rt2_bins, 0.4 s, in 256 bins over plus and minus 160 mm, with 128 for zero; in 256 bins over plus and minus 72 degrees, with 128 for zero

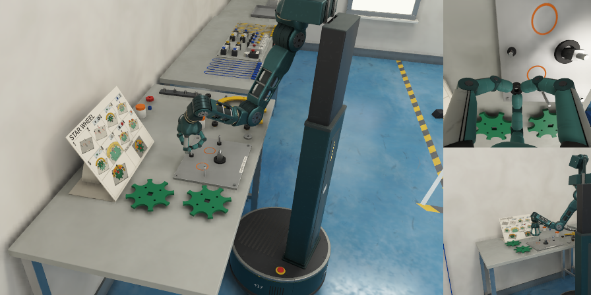R 319 366 81, -1 -1 -100, -97 24 0, 14, tips 0 -17 136, 14 8 136, -12 7 136. Base. Camera -468 1558 1053, 39 -73 -56, -87 -49 2

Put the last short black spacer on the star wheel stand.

0 66 156 128 129 127 153 255 128 128 128 128 128 128 128 128 128 128 128 128
